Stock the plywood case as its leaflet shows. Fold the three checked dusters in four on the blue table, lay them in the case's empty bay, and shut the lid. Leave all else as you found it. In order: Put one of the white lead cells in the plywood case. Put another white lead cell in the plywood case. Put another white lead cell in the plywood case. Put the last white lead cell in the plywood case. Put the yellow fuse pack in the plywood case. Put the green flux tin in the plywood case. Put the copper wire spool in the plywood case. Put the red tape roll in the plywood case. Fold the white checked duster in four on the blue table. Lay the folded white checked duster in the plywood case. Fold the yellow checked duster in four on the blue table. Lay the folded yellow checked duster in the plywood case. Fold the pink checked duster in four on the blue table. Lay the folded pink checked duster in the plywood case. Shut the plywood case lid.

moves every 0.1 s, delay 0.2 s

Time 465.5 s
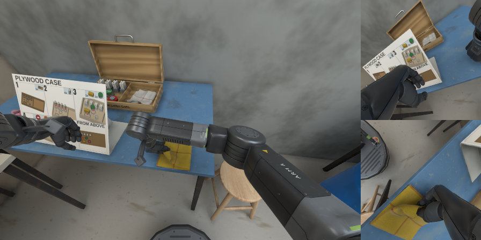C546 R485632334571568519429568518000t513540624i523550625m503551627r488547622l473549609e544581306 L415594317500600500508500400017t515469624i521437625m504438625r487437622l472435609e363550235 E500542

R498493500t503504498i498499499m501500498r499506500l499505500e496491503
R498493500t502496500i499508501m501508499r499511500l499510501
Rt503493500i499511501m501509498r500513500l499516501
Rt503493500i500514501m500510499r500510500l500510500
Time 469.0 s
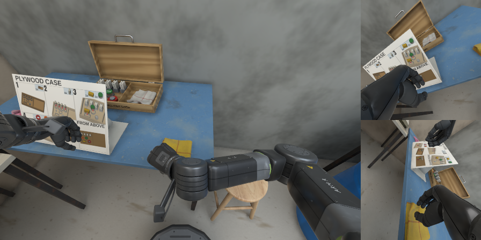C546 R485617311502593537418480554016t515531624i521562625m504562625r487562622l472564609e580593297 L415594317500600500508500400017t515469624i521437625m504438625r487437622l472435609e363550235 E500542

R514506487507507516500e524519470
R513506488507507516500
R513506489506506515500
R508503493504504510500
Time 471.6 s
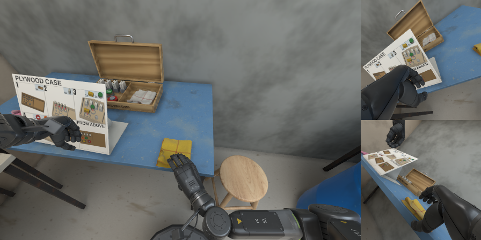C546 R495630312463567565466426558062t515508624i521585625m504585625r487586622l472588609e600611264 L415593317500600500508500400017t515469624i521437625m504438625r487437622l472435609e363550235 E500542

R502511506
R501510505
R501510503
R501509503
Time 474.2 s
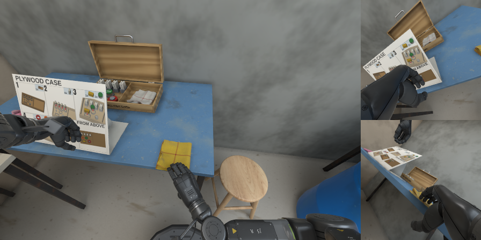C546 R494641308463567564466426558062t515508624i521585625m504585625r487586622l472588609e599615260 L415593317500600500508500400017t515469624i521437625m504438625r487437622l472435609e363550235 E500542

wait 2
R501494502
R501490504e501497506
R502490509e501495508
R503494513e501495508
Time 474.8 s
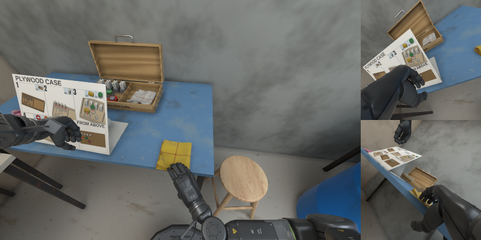C546 R494640309463567564466426558062t515508624i521585625m504585625r487586622l472588609e599615260 L415593317500600500508500400017t515469624i521437625m504438625r487437622l472435609e363550235 E500542

R504497518e501495508
R503499518e501496508
R502502513e500497505
R502505506e499499502
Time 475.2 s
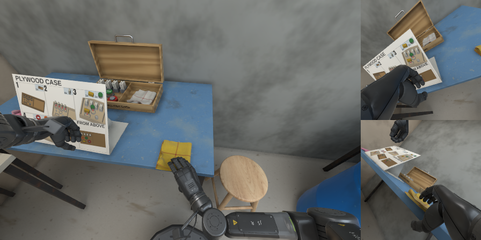C546 R495638314463567565466426558062t515508624i521585625m504585625r487586622l472588609e599613263 L415594317500600500508500400017t515469624i521437625m504438625r487437622l472435609e363550235 E500542

R501506502
R501506500
R501506500
R501506500
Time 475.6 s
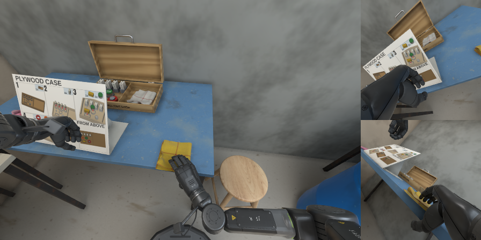C546 R495640316463567565466426558062t515508624i521585625m504585625r487586622l472588609e599612264 L415594317500600500508500400017t515469624i521437625m504438625r487437622l472435609e363550235 E500542

R500503499
R500501497
R500501495
R500501493
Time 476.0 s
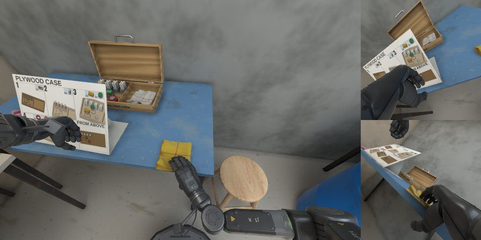C546 R495641316463567565466426558063t515508624i521586625m504586625r487586622l472588609e599613264 L415594317500600500508500400017t515469624i521437625m504438625r487437622l472435609e363550235 E500542

R500501492i500498500
R499500491
R499500491
R499501492i500497500m500498500
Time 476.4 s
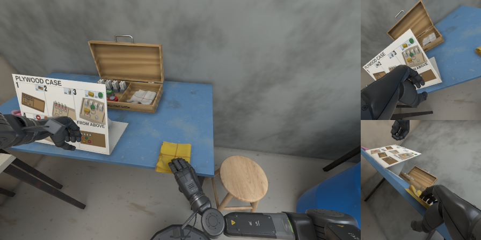C546 R495641314463567565466426558063t515508624i521587625m504587625r487586622l472588609e599613262 L415594317500600500508500400017t515469624i521437625m504438625r487437622l472435609e363550235 E500542

R500501495
Rm500497499
hold
hold
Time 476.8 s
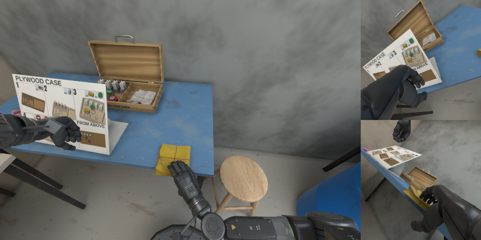C546 R494641311463567565466426558063t515508624i521586625m504587625r487586622l472588609e599614261 L415594317500600500508500400017t515469624i521437625m504438625r487437622l472435609e363550235 E500542

Rm500497500
R501499500t500504500i500495500m500495500r500496500l500497500
R500494501t500505500i500494500r500495500l500496500
R499490503m500495500r500495500l500496500
R498489504t500504500i500495500m500495500r500495500l500496500
R498491505t500504500i500495500m500495500r500495500l500496500
R498493505t500504500i500495500m500495500r500495500l500496500
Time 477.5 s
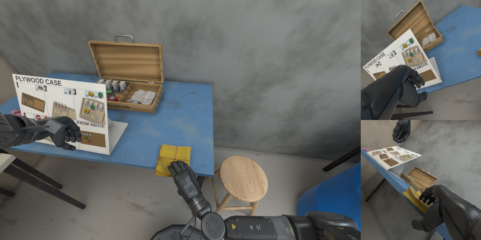C546 R494640311463567565466426558054t515513624i521581625m504581625r487581622l472584609e599614261 L415594317500600500508500400017t515469624i521437625m504438625r487437622l472435609e363550235 E500542

R498494505t500504500i500495500m500496500r500495500l500496500e497498507
R498495504500500501500t500504500i500495500m500496500r500494500l500496500
R499496503t500504500i500496500m500496500r500494500l500496500
R500497502t500504500i500496500m500496500r500494500l500496500
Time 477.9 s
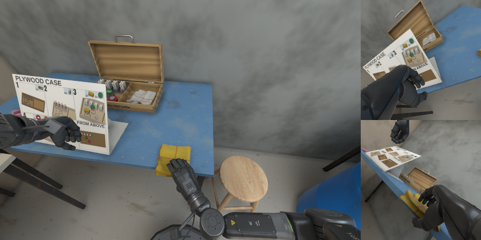C546 R493637313463567565466426558043t515517624i521575625m504575625r487575622l472579610e598614263 L415594317500600500508500400017t515469624i521437625m504438625r487437622l472435609e363550235 E500542

R500496502t500504500i500496500m500496500r500494500l500496500
R500497501t500505500i500496500m500496500r500494500l500496500
R500497500t500505500i500496500m500496500r500494500l500495500
R501497500t500505500i500496500m500496500r500494500l500495500
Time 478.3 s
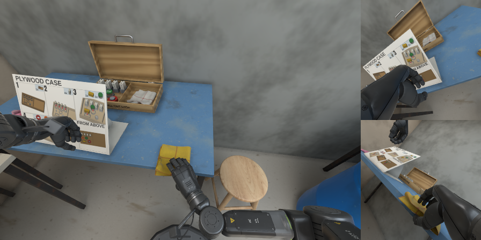C546 R492636314463567564467426558033t515522625i521569625m504570625r487567622l472573609e597613264 L415594317500600500508500400017t515469624i521437625m504438625r487437622l472435609e363550235 E500542

R501497500t500505500i500496500m500496500r500494500l500494500
Rt500505500i500496500m500496500r500494500l501494500
R501498500t500505500i500495500m500496500r500494500l501494500
Rt500505500i500495500m500496500r500494499l500494500
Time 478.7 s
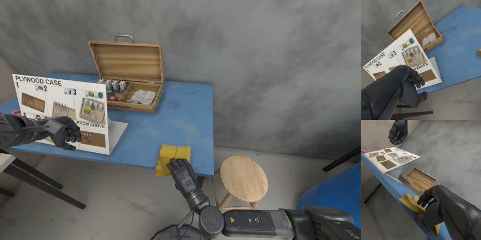C546 R492635314463567564467426558022t515528625i521564625m504565625r487559622l472567610e597613264 L415594317500600500508500400017t515469624i521437625m504438625r487437622l472435609e363550235 E500542

Rt500505500i500495500m500496500r500494499l500494500
Rt500505500i500495500m500496500r500494500l500494500
Rt500506500i500495500m500496500l500494500
Rt500506500i500495500m500496500l500494500
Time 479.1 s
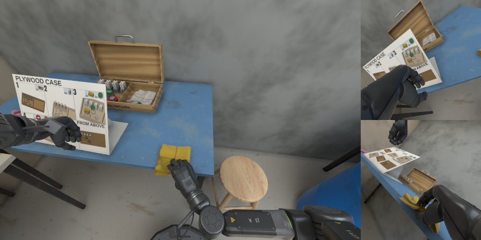C546 R492634314463567564467426558010t515534625i521558625m504560625r487551621l472559610e598613264 L415594317500600500508500400017t515469624i521437625m504438625r487437622l472435609e363550235 E500542

Rt500506499i500494499m500496500l500494499
Rt500508499i500493499m500495500
Rt499506500i500493499m500495500
Rt500504499i500497499m500494499
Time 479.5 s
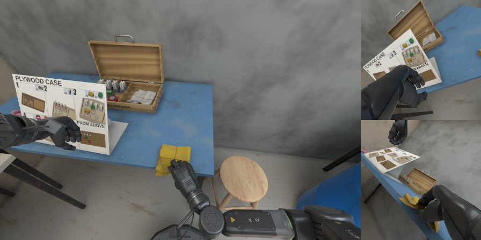C546 R492634314463567565467426558002t515538625i521554626m504556626r487548622l472551609e598613264 L415594317500600500508500400017t515469624i521437625m504438625r487437622l472435609e363550235 E500542

Rm500493499
Rt500512497i499494498m500497498
Rt501522494i499489496m500496497
Rt502530490i498485495m501494496
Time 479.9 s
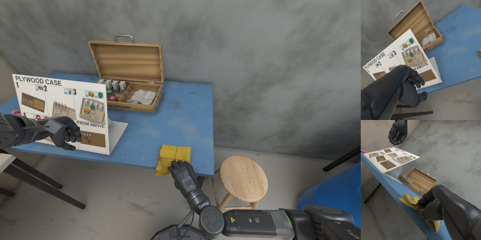C546 R492634314463567565467426558001t516537626i522554626m504552627r487547622l472549609e598613264 L415594317500600500508500400017t515469624i521437625m504438625r487437622l472435609e363550235 E500542

Rt503533487i498483493m501491495
hold
hold
hold
